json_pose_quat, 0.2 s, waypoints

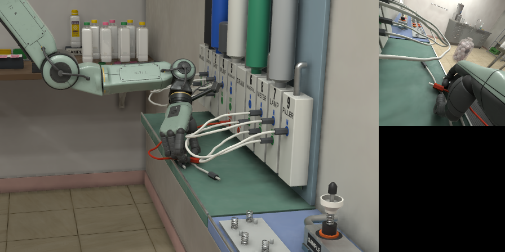R 624 -186 7, 23 -20 -95, -66 -75 0, 12, tips 22 34 129, 24 78 130, 8 53 89, -13 49 80. Camera 159 -1747 552, 27 93 -26, 96 -28 2
{"arm": {"position": [0.624, -0.186, 0.007], "rotation": [0.053, 0.924, -0.350, 0.142], "gripper": 0.012, "thumb": [0.022, 0.034, 0.129], "index": [0.024, 0.078, 0.130], "middle": [0.008, 0.053, 0.089], "ring": [-0.013, 0.049, 0.080]}}

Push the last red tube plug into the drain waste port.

{"arm": {"position": [0.623, -0.185, 0.005], "rotation": [0.051, 0.924, -0.351, 0.141], "gripper": 0.013, "thumb": [0.022, 0.035, 0.129], "index": [0.023, 0.079, 0.131], "middle": [0.007, 0.053, 0.090]}}
